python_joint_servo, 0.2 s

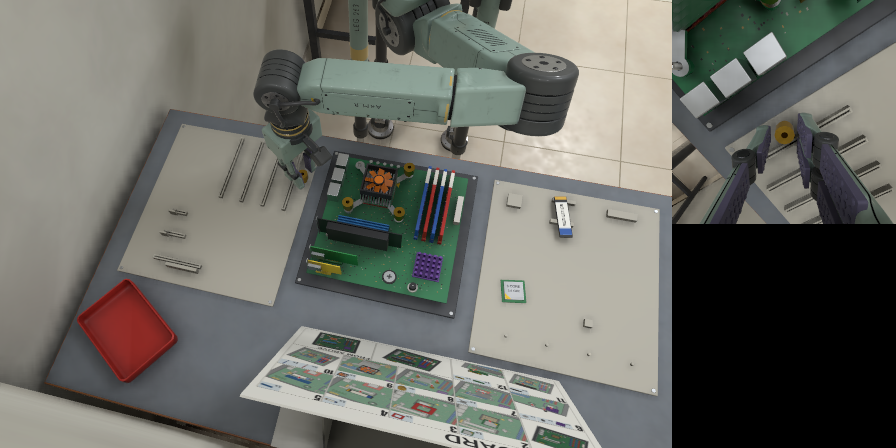R joints -46 111 73 128 63 89 -142, 542 -143 822, 0 0 -100, 84 -55 0, 26. Torso joints 497. Base. Camera 1014 102 1681, -40 -16 -90, -24 97 -7
arm.servo_j([-0.797, 1.939, 1.272, 2.235, 1.101, 1.562, -2.486])
arm.gripper.move(0.026)
torso.move(0.497)
base.move(0.000, 0.000, 0.000)

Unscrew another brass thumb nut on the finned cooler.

arm.servo_j([-0.826, 1.958, 1.205, 2.197, 1.046, 1.614, -2.431])
